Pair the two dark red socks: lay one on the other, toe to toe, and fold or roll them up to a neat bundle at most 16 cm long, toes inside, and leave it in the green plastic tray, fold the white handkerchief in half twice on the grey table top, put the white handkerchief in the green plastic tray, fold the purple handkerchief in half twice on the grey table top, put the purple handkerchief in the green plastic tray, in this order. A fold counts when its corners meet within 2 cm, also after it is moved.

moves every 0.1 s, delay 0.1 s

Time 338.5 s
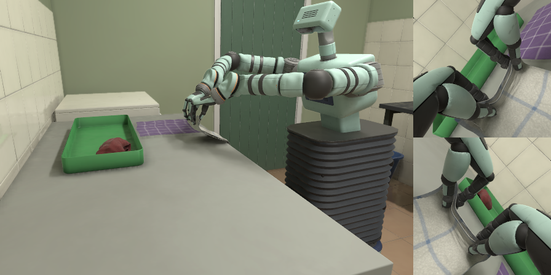C515 R482562547480596480431471433000t512532606i515543605m502540606e533509641 L488562530472596504595529490000t514468606i516457606m504460606e585521482

R465510489 L466510486
R468509491 L469508487499499502500
R475507493 L476506491
R486502497500500502500 L487502494
R501495502499500502500 L501494499499500502500e499497503
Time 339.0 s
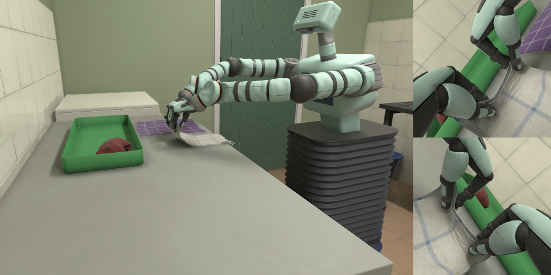C515 R465567541479595479431470434000t512532606i515543605m502540606e533516626 L471567524470595504595530490000t514468606i516457606m504460606e577526495

R514487506 L514487503
R524481509499500502500 L525480506500500502500
R531480512499500503500 L532479509500500503500
R536483514498500503500 L536483511500500504500
R538491515498500502500 L538490511500500504500
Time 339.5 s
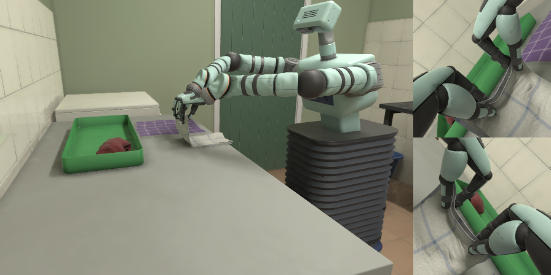C515 R475559545475594476433465435000t512532606i515542605m502540606e532510635 L481559528465594504593535490000t514468606i516457606m504460606e581521487

R537502514498500503500e501505526 L537501511500500503500
R534511513497500503500e500513521 L535511510501500503500
R530517512497500502500e500519518 L531517509501500504500
R526521510498500502500e500522514 L527521508500500503500
R524522509498500503500e501523511 L525522507500500503500
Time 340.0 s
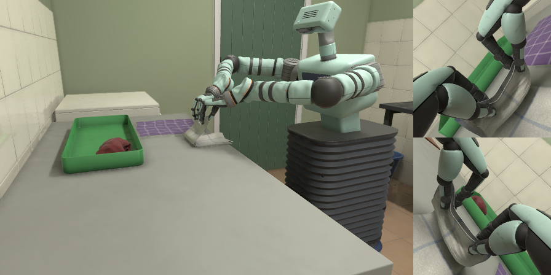C515 R493563551470591471435459437000t512532606i515542605m502540606e533514650 L499563533458591505590542490000t514468606i516457606m504460606e590526476

R522522509498500502500 L523522506500500503500
R518517507 L518517505500500502500
R513513505499500501500 L513512504500500501500
R506506503
L503501500
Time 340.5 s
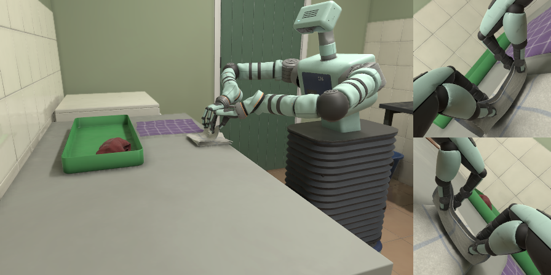C515 R502572554468589468436455438000t512532606i515542605m502540606e534523655 L508572536455589505589545491000t514468606i516457606m504460606e595536473

hold
hold
R507502503497500504500 L506502500500500505500
R514505506494500508500 L512505502501500510500e510519496
R520507508490501511500 L517507504501500514500e515528496
R522507509488500512500 L519507504501500517500e519534498
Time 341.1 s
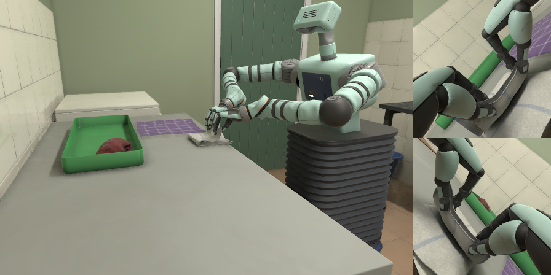C515 R506574555461584463440446441000t512532606i515542605m502540606e534529657 L511574537447584506584554491000t514468606i516457606m504460606e597540472

R521506508489500511500 L517506504502500516500e519532500
R517505506491500509500 L514505503502500513500e515526501
R510503503495500506500 L509503502501500508500e509515501
hold
hold
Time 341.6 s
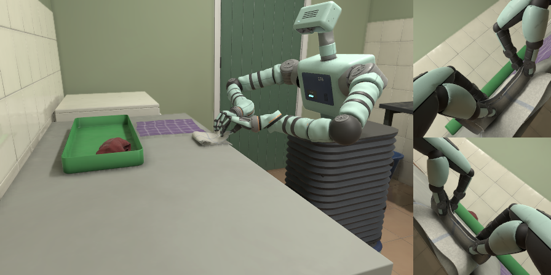C515 R513576558449571451449430450000t513532606i515542605m502540606e539544663 L517576539430571508570571493000t514468606i516457606m504460606e605554472

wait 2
R501498501t502522492i502488495m502494496 Lt501479492i501514494m500506496
Rt501510496i502497498m501502498 Lt500491496i501504498m499497498
Rt500495498i503510500m501512499 Lt500505499i502490501m500487500
Rt500488498i503515500m501514500 Lt500512499i503490500m500484501
Rt499487499i502516500m501513500 Lt499514499i503483500m501488500
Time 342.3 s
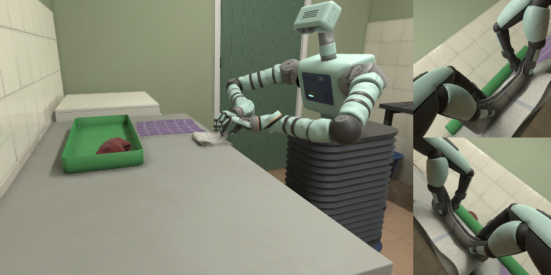C515 R513576558449571451449430450000t513532606i516544605m502544605e539544663 L517576539430571508570571493000t514468605i516455606m503456605e606554472

Rt500491499i501510500m501509500 Lt499509499i501491499m500491499
Rt500497500i500503500 Lm500496499
hold
R504498501499500500500t500497500i500503500m500504500 L503498501t500503500i500497500m500496500
R509497503t500491500i500509500m500509500 L509497503t500508500i500492500m500491500
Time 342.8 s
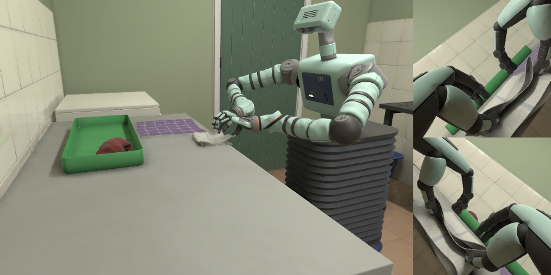C515 R513576558449571451449430450026t513520604i518559605m503558605e539544663 L517576539430571508570571493025t513480604i518441605m503442605e606554472

R514495505499500501500t500486500i500514500m500514500 L514495504500500501500t500514500i500487500m500486500
R518494506499500502500t500486500i500514500m500514500e502502503 L518494506500500502500t500514500i500486500m500486500
R520492506498500502500t500490500i500509500e502502504 L520492507500500503500
R520489507497500503500e504505505 L520489507500500505500
R518488507496500504500e504506505 L518488506501500506500
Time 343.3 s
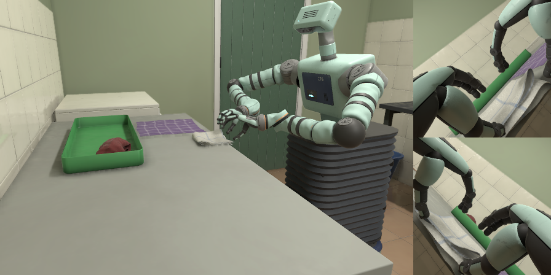C515 R520574560448569450451427452057t512505604i518574605m503574605e541545666 L524574541428569508568573493056t512495604i518426605m503426605e609557471

R515489505496500504500 L515489505501500505500
R510492503497500503500 L510492504500500504500
L505496502
hold
L501498500
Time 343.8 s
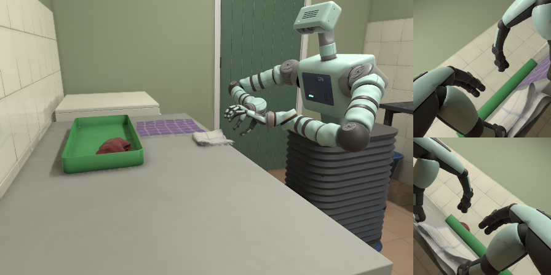C515 R527570563444563446455422456060t513503604i518575605m503576605e542548668 L531570544423563508562578493059t512496604i518424605m503425605e612560471

hold
hold
R502498500
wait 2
R501505499499500501500t500498500i500502500m500502500 L503506501500500502500t500501500m500499500
R502513499498500503500t500492500i500508500m500508500 L505514502501500504500t500507500i500494500m500493500e506509503
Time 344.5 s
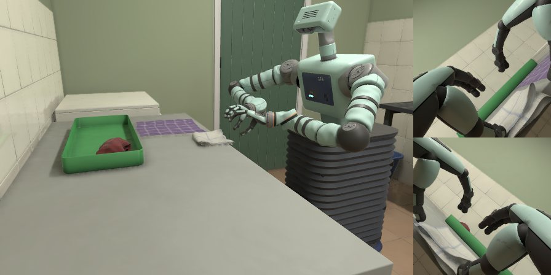C515 R527570563444563446455422456060t513503604i518575605m503576605e542548668 L531570543423563508562578493059t512496604i518424605m503425605e612560471

R500521498496500505500 L505521502501500506500t500508500i500492500m500492500
R497526497494500506500e508521495 L502525501501500508500
R492525496494500506500e506518493 L495525498501500509500m500497500
R488520496494500506500e504513492 L489520496501500508500
R485511495496500504500 L486511495500500505500
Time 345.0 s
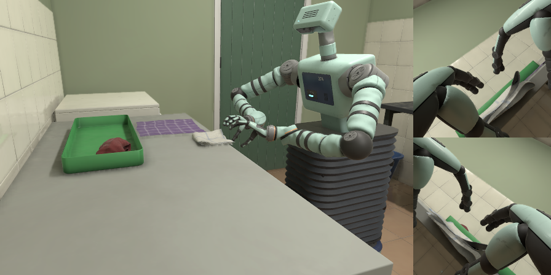C515 R525581561439553441462415463076t512495604i518583605m503583605e546557666 L531581544416553509552585495075t512504604i518417605m503417605e616568474

R485504495498500502500 L485504495500500503500
R485499495 L484500494
R484497495 L484497494500500501500
R485497495500500501500 L486497495e490494501
R488498496 L488497496e491495501
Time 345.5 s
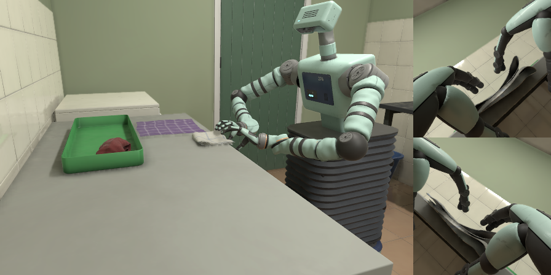C515 R516584558437548439465412467076t512495604i518584605m503583605e545558662 L522584541413548510547588495075t512505604i518416605m503417605e614568476

R493498498 L493497497e495498501
Le498499501
hold
hold
R501497500t500503500i500497500m500497500 L501498501t500495500i500503500m500503500
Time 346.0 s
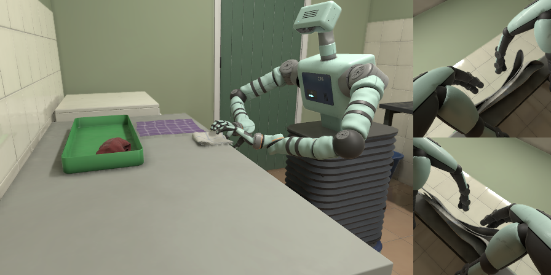C515 R512584557436547439466412467076t512495604i518584605m503583605e544557661 L518584539412547510547588495075t512505604i518416605m503417605e612567476

R501496500t500508500i500492500m500491500 L501497501t500490500i500509500m500509500
R502495500t500512500i500488500m500488500 L501495500t500486500i500512500m500512500
R502495500500500499500t500511500i500489500m500489500 L501495500t500494500i500511500m500511500
R501495501t500502500i500499500m500499500 L502495500t500494500i500505500m500505500
R501496501t500508500i500495500m500497500 L502496500500500499500i500501500m500501500
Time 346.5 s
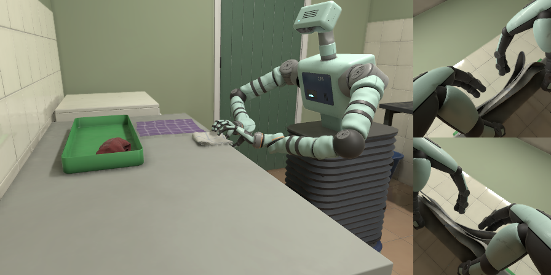C515 R512583556437548439466412467054t513506605i518572605m503572605e544557661 L518583539413548510547588495052t512493604i518428605m503428605e612566476

R501496500t500503500i500498500 L501496500t501491500i500503500m500501500
R501496500501500500500t500504500i500497500 L501496501t500498500i500502500
R502497500t500500499i500499500m500498500 Lt500494500i500505500m500503500
R502498501t500504500i500495500m500495500 Lt500497500i500504500m500504500
R502498501t500504500m500495500 L502498500t500496500i500505500m500505500
